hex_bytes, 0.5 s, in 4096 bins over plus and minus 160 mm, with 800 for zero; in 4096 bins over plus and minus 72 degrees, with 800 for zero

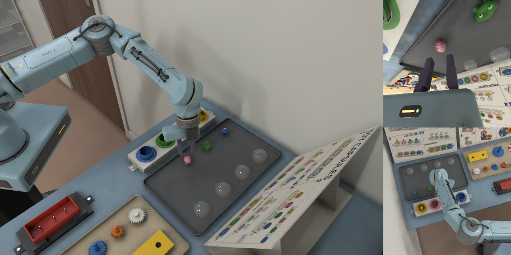R -7 682 575, 7 96 -27, 97 0 24, 26. Base. Camera 742, -1 71 70, 100 1 0

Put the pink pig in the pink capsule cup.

8297F586E80480080EA1C800800800
